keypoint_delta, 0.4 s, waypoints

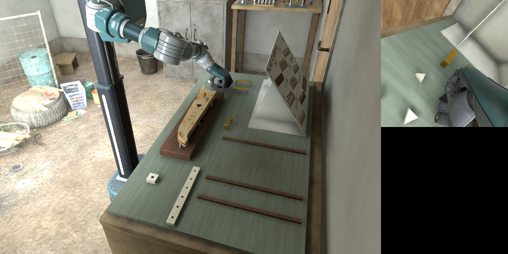R 117 693 1260, 0 100 0, 98 0 -17, 13, tips 17 27 106, 17 67 107, 7 43 74, -10 40 66, -21 39 60. Base. Camera 700, -3 59 81, 100 4 0

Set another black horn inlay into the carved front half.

R499500501508500498493500500t500505500i501494501m500500500r500500500l500500500 B500500500
